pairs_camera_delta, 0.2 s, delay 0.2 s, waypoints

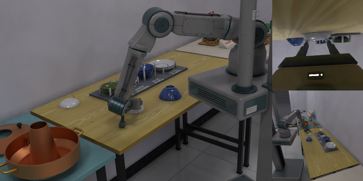R -16 55 1547, 23 -1 97, -97 -2 23, 66. Base. Camera 679, -8 -92 -38

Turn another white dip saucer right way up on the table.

position x=+2 y=+7 z=+5 | base forward=+0 left=+0 turn_left=+0.0
